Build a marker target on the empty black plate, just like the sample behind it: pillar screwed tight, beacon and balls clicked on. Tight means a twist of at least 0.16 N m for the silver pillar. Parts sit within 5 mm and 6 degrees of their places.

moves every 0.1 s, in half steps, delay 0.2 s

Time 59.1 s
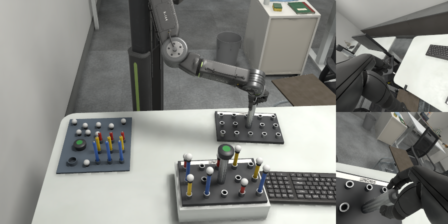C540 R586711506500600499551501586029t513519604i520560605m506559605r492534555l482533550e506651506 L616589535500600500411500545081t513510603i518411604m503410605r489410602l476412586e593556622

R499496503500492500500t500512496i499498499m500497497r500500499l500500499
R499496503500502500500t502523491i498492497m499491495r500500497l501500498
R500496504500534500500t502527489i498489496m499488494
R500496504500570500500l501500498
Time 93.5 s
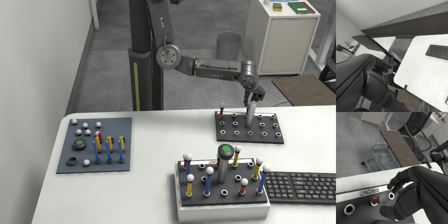C540 R587716520491599492578511562033t513516604i520562605m506563605r492534556l482533550e501663519 L616589535500600500411500545081t513510603i518411604m503410605r489410602l476412586e593556622

R360484464504540498500e348474482
R354494465502542499500
R352500465502542499500
R353504467501544497500
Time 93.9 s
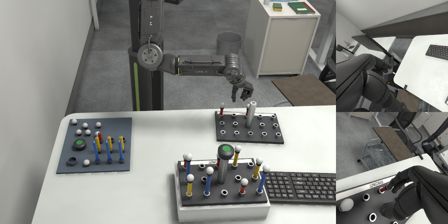C540 R568709514491600495589510544033t513516604i520562605m506563605r492534556l482533550e475658513 L615588535500600500411500545081t513510603i518411604m503410605r489410602l476412586e593556622

R353504469501544497500
R350506473500544500500e363440539
R349508475500542500500e371442555
R350510477500542500500e381452579
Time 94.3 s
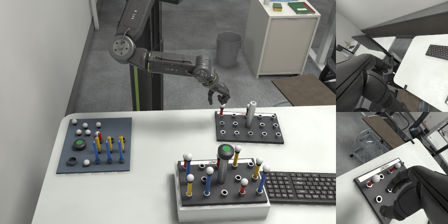C540 R547710509492600498597508524033t513516604i520562605m506563605r492534556l482533550e457652515 L616589535500600500411500545081t513510603i518411604m503410605r489410602l476412586e593556622

R349510480499544498500e391452592
R347510480497544499500e403450600
R344512484498544501500e412448603
R345512486498544501500e431462621
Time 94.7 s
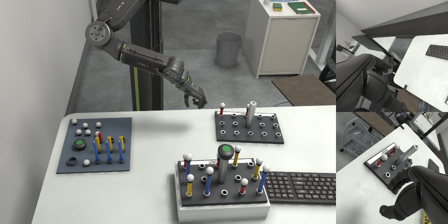C540 R524711505493600501600507501033t513516604i520562605m506563605r492534556l482533550e437643525 L615589535500600500411500545081t513510603i518411604m503410605r489410602l476412586e593556622

R344514488498544501500e450482642
R345514490498544501500e470498655
R344516494497544499500e491508657
R344516499497544499500e501506640
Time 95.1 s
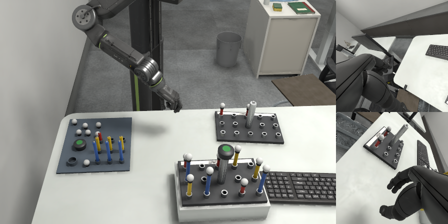C540 R497713502495600502597505474033t513516604i520562605m506563605r492534556l482533550e423637550 L615589535500600500411500545081t513510603i518411604m503410605r489410602l476412586e593556622

R344518503497544499500e501492614
R343518508498546501500
R343518508498546501500
R346520509498544501500
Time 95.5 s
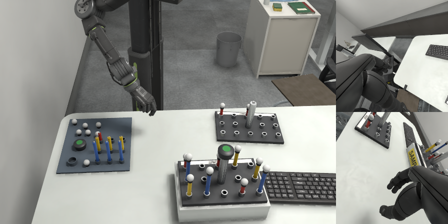C540 R476716502497600502589504455033t513516604i520562605m506563605r492534556l482533550e423637566 L616589536500600500411500545081t513510603i518411604m503410605r489410602l476412586e593556622

R346520513497544499500
R349520516496544500500
R350520518496544500500
R350522520498544501500
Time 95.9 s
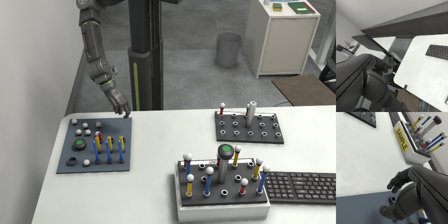C540 R452719503498600503575503434033t513516604i520562605m506563605r492534556l482533550e423634576 L615589535500600500411500545081t513510603i518411604m503410605r489410602l476412586e593556622

R351524522498544501500
R353528526498544501500
R357532526498544501500
R371538527498540501500
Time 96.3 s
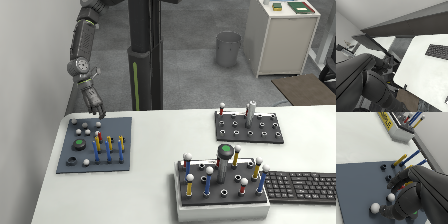C540 R428722505500600502557502418033t513516604i520562605m506563605r492534556l482533550e426636581 L615589536500600500411500545081t513510603i518411604m503410605r489410602l476412586e593556622

R390540526498536501500
R428530519498524501500
R461518511499514503500
hold
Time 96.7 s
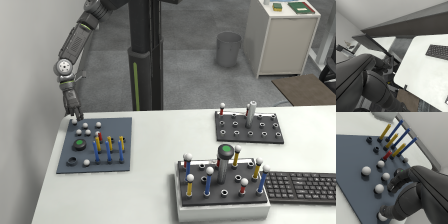C540 R406728509501600501538500407033t513516604i520562605m506563605r492534556l482533550e429642579 L615589535500600500411500545081t513510603i518411604m503410605r489410602l476412586e593556622

hold
hold
hold
hold
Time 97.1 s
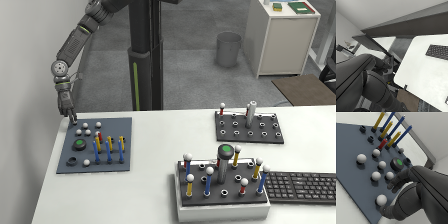C540 R401730510500600500532500405033t513516604i520562605m506563605r492534556l482533550e429644578 L615589535500600500411500545081t513510603i518411604m503410605r489410602l476412586e593556622

hold
R500500500
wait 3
R501518502
R503534501t500502501i500499501m500497500
R503536501t500508501i500493501m500491500
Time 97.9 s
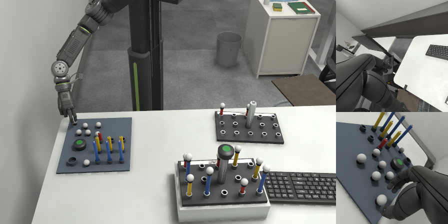C540 R401731510500600500532500405033t513516604i520562605m506563605r492534556l482533550e430644577 L615589536500600500411500545081t513510603i518411604m503410605r489410602l476412586e593556622

R503526501t500512500i500488500m500487500
R501514502t500504499i500496499m500498499
Rt500508498i499495499m499496499r500500499l500500499
Rt501513496i499495498m499495497r500500497l500500498
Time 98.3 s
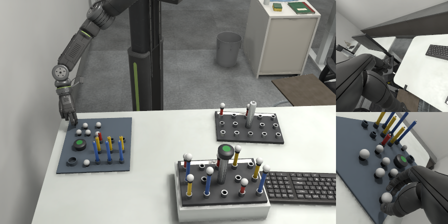C540 R402736510500600500532500405019t513523605i520555606m506554606r492534556l482533550e431647574 L615589535500600500411500545081t513510603i518411604m503410605r489410602l476412586e593556622

Rt501516495i499492498m499492497l501500498
Rr500500497l501500498
R502496499l501500498
R511474491499494498500r500500498
